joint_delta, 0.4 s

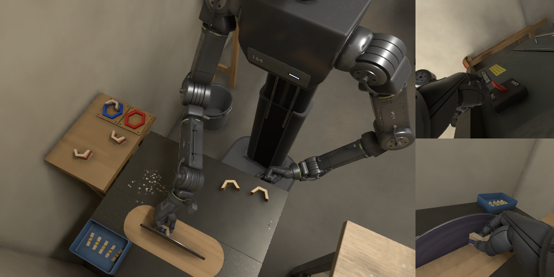R joints 28 5 -41 67 -19 -55 101, 622 -56 926, 37 34 -86, 74 -68 5, 0, tips 18 29 105, 20 45 105, 6 38 53, -8 36 47, -18 35 43. L joints -17 36 -51 79 19 37 -87, 271 121 820, 96 -14 -26, 14 99 0, 0, tips 28 -65 79, 24 -92 102, 4 -33 53, -8 -31 49, -19 -31 46. Torso joints 914. Base. Camera 691 181 1878, -39 -30 -87, -58 81 -2

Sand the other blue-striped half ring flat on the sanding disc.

R478484510537454432541500t499517494i497486494m500500500r500500500l500500500 L499500500501500500499500t500499500i500500500m500500500r500499500l501501500 B500500500
